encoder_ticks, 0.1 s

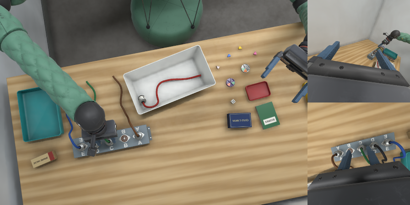R joints 124 72 -120 101 -94 72 38, 795 -576 158, 38 -7 -92, -17 -99 0, 45. L joints 56 27 -29 111 -110 51 1, 825 14 344, 51 -86 -7, -86 -51 3, 110. Torso joints 500. Camera 821 -398 1105, -11 4 -99, 34 94 0
3458,2871,685,3199,977,2870,2481,45,2690,2353,1712,3311,796,2634,2055,110,500

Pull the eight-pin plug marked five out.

3425,2876,683,3198,963,2836,2470,45,2690,2353,1712,3311,796,2633,2055,110,500
